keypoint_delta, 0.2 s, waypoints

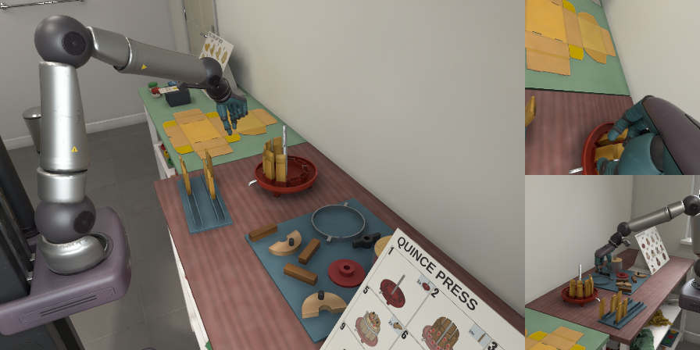R -120 504 1085, 9 100 -4, 29 1 96, 13, tips 15 27 125, 15 67 125, 6 44 74, -10 40 66, -22 39 59. Base. Camera 736, -3 53 85, 100 5 0

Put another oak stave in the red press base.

R464506476481500503501500493t500501500i500499500m500500500r500500499l500500500 B500500500
